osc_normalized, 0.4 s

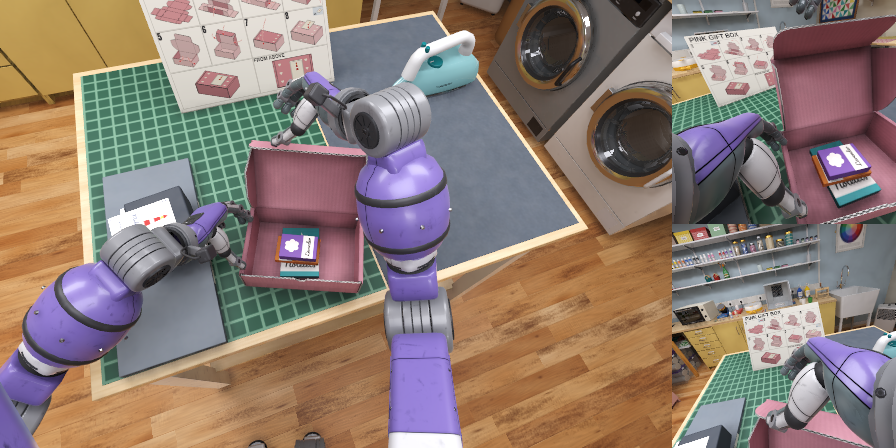R 614 -110 286, 11 67 -73, 99 -16 0, 56, tips 15 11 124, 21 82 125, 4 82 125, -12 83 122. L 506 -15 87, -7 -43 -90, -100 9 3, 81, tips 16 4 124, 24 -93 125, 6 -92 125, -10 -41 62. Base. Camera 222 -121 719, 43 -11 -90, -13 -99 6

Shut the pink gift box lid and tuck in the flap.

[0.038, -0.005, -0.006, 0.037, 0.055, 0.008, -0.17, 0.000, 0.000, 0.000, 0.000, 0.000, 0.000, 0.000, 0.000, 0.000, 0.000, 0.000, 0.000, 0.000, 0.000, 0.000, 0.000, 0.000, 0.000, -0.38, -0.006, 0.016, -0.005, 0.000, 0.000, 0.000, 0.000, -0.009, 0.000, 0.000, 0.000, 0.000, 0.000, 0.000, 0.000]
